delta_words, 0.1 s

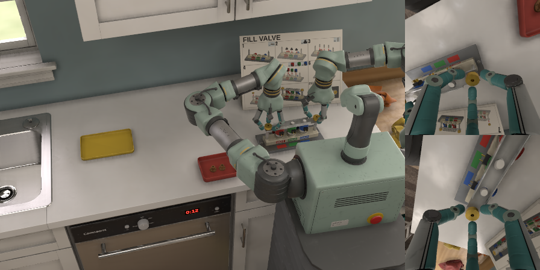R 408 1206 1366, 0 100 0, -16 0 99, 34, tips 0 -25 147, 22 13 146, -22 12 146. L 222 1206 1322, 0 100 0, -92 0 -39, 35, tips 0 25 147, 22 -13 147, -22 -13 146. Base. Camera 1312, -1 69 73, 100 2 0

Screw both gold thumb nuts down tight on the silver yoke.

R right 1 down 1 tipaway 0i500500500m500500500 L down 1 tipaway 0 open 1t500500500i500500500m500500500 B500500500
